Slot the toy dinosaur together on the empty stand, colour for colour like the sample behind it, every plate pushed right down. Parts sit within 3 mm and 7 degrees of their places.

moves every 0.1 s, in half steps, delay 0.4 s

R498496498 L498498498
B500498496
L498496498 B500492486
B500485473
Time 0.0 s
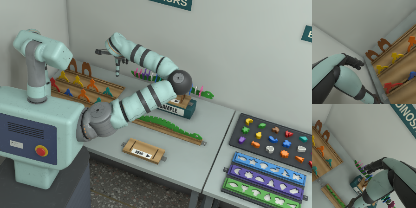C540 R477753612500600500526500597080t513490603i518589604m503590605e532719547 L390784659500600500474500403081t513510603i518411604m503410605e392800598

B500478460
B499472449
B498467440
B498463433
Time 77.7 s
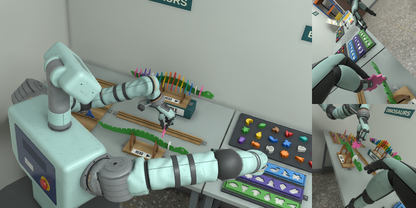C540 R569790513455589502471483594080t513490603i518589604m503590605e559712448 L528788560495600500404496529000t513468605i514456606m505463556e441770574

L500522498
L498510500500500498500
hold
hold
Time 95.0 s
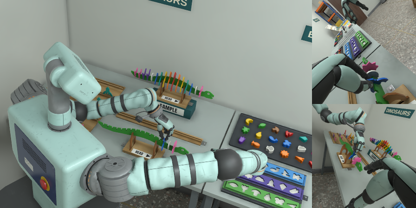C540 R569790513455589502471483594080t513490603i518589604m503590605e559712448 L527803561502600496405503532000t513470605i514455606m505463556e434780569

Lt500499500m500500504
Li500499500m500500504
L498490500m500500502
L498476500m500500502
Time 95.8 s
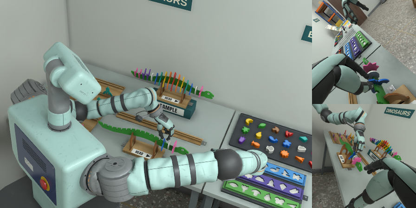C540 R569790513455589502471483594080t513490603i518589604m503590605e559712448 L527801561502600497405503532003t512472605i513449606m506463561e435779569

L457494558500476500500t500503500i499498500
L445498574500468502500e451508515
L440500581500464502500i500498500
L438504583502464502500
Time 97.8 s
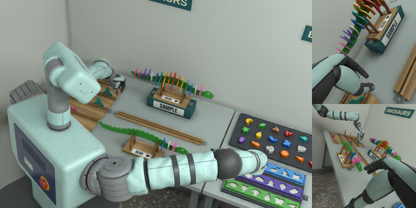C540 R569790514455589502471483594080t513490603i518589604m503590605e559712448 L473806639502600499435500424007t512475605i513447606m506463562e398778580

L474510536502482502500
L483508522502488502500
L491504511502494500500
L496500503
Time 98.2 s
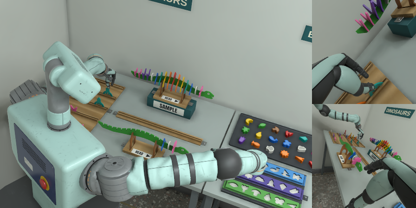C540 R569790514455589502471483594080t513490603i518589604m503590605e559712448 L461810655501600499454500411007t512475605i513447606m506463562e398775582

hold
hold
hold
hold
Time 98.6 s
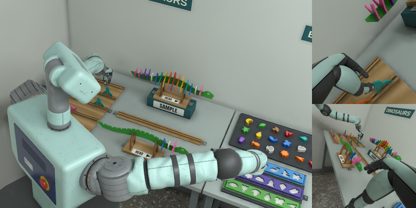C540 R569790514455589502471483594080t513490603i518589604m503590605e559712448 L458812660501600500461500408007t512475605i513447606m506463562e400774583

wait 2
L500496498
hold
L499496496
hold
L500496498
L500498498
L500502498
L497508496t500496500i500503500
L497516496500498502500t501494499i501505499
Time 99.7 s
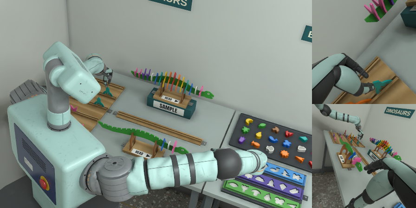C540 R569790514455589502471483594080t513490603i518589604m503590605e559712448 L458812660500600500461500408007t512475605i513447606m506463562e400774583

L498522498t500497500i500503500
L500518498500500500500t500499500
L500514498
L498506498
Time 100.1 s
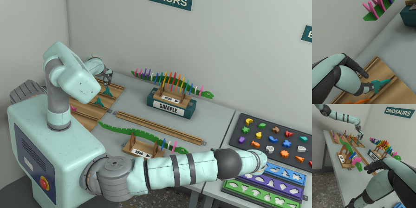C540 R569790514455589502471483594080t513490603i518589604m503590605e559712448 L458814660500600500461500408005t512473605i513448606m506463562e400774583

hold
hold
Lt500495500i501506500
hold
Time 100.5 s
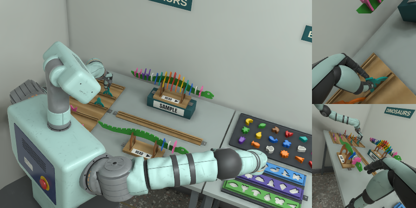C540 R569790514455589502471483594080t513490603i518589604m503590605e559712448 L458819660500600500462500408002t513471605i513450606m506463562e401775582

Lt500494500i501507499
Lt500495500i500504499
Lt501495498i501507498m500500499
Lt501494497i502508497m500500497
Lt501492497i502511496
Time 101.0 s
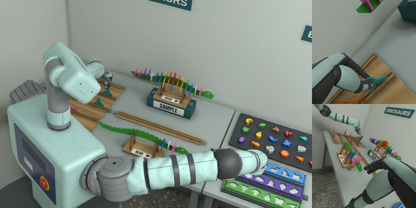C540 R569790514455589502471483594080t513490603i518589604m503590605e559712448 L458819660500600500462500408000t513469605i514453606m506463562e401775582

Li501509497m500500497
Lm500500497
hold
hold
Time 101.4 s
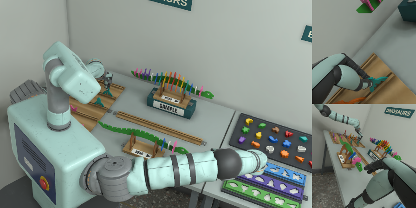C540 R569790514455589502471483594080t513490603i518589604m503590605e559712448 L458818660500600500462500408000t513468605i514455606m506463561e401775582

L500482498
L500468498
L503462492500504500500
L508460481500508500500
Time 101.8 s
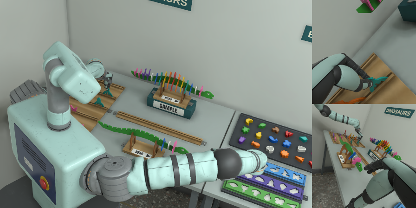C540 R569790514455589502471483594080t513490603i518589604m503590605e559712448 L458819660500600500462500408000t513468605i514455606m506463557e401775582

L518458465500514500500
L530454450500522500500
L540452436500530500500
L547454425498534500500
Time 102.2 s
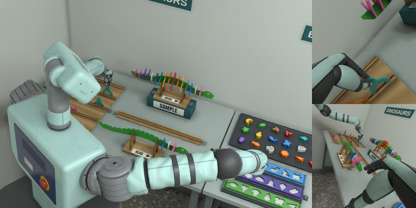C540 R569790514455589502471483594080t513490603i518589604m503590605e559712448 L459813659500600500461500408000t513468605i514456606m506463557e400774583

L552456420498536500500
L552458418498538500500
L550462419498538498500
L550466419498538498500e520504499
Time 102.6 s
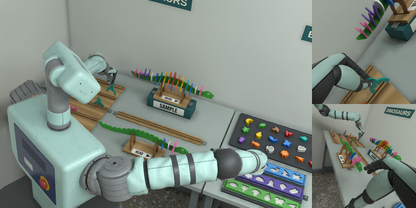C540 R569790514455589502471483594080t513490603i518589604m503590605e559712448 L465804649500600501446500416000t513468605i514456606m506463557e398775582

L550466421498538500500e528502500
L552468420498538500500
L552470418498538500500
L552474418500538500500
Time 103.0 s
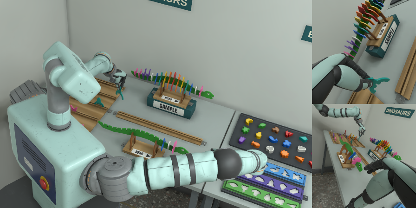C540 R569790514455589502471483594080t513490603i518589604m503590605e559712448 L476795632500600500425500434000t513468605i514456606m506463557e398775582

L552474418500536498500
L550476419498538498500
L550480419498538500500e548498498
L550482421498536500500e554498493
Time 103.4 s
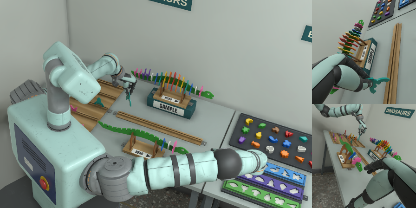C540 R569790514455589502471483594080t513490603i518589604m503590605e559712448 L488789614499600500409499458000t513468605i514456606m506463557e404775582

L550486421498536500500e554496493
L550490419498538500500e553496489
L548496419498538498500e554498485
L548500423500536498500e554500481
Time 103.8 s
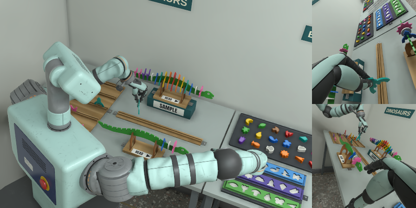C540 R569790514455589502471483594080t513490603i518589604m503590605e559712448 L499785597499600501401499485000t513468605i514456606m506463557e413774582

L545512427500534500500e551504475
L538522436500530500500
L528530452500522498500
L516536470498514498500
